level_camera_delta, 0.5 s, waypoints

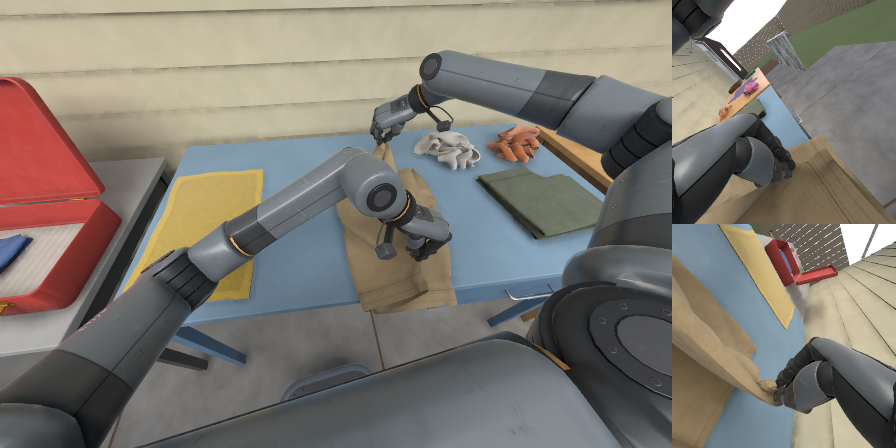R 137 366 610, -4 91 41, -100 -3 -3, 0, tips 17 39 124, 24 52 125, 6 50 126, -13 48 121. L 173 403 239, 9 100 1, -99 9 -10, 0, tips 13 -41 124, 23 -45 123, 6 -50 125, -13 -48 121. Base. Head -14 52. Camera 1346, 0 78 62, 100 0 0

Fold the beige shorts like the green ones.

R552545509507479500500t505530487i499483492m500489494r499500500 L536530508500503504500t507470486i499513494m500510495r500500500 B500500500
